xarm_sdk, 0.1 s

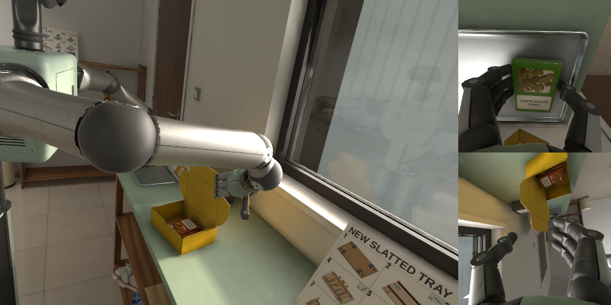R 613 -159 308, 0 82 -58, -100 1 1, 60, tips 0 -39 145, 23 38 147, 0 38 147, -23 38 147. L 354 749 21, 1 -1 -100, -19 98 -1, 72, tips 0 47 145, 23 -43 146, 0 -43 146, -23 -43 147. Base. Camera 344 -881 669, 30 90 -31, 95 -27 15
right.set_servo_cartesian([613.0, -159.5, 307.9, 178.5, 54.9, -91.6])
right.set_gripper_position(403)
right.move_thumb(0.0, -39.4, 145.1)
right.move_index(23.0, 38.5, 146.8)
right.move_middle(0.0, 38.0, 146.6)
right.move_ring(-23.0, 38.2, 146.5)
left.set_servo_cartesian([353.9, 748.6, 21.2, -179.6, 0.3, -169.2])
left.set_gripper_position(488)
left.move_thumb(0.0, 47.0, 145.2)
left.move_index(23.0, -43.5, 146.4)
left.move_middle(0.0, -43.1, 146.4)
left.move_ring(-23.0, -43.1, 146.6)
base.move(0.0, 0.0, 0.0)

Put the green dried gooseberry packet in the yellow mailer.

right.set_servo_cartesian([613.1, -158.9, 308.0, 178.5, 54.9, -91.6])
right.set_gripper_position(407)
right.move_thumb(0.0, -39.1, 144.7)
right.move_index(23.0, 38.2, 146.7)
right.move_middle(0.0, 38.3, 146.6)
right.move_ring(-23.0, 38.2, 147.1)
left.set_servo_cartesian([353.6, 749.4, 22.8, -179.9, 0.2, -169.2])
left.set_gripper_position(385)
left.move_thumb(0.0, 19.6, 140.3)
left.move_index(23.0, -24.5, 144.4)
left.move_middle(0.0, -24.1, 144.4)
left.move_ring(-23.0, -25.2, 144.6)
base.move(0.0, -0.1, 0.0)
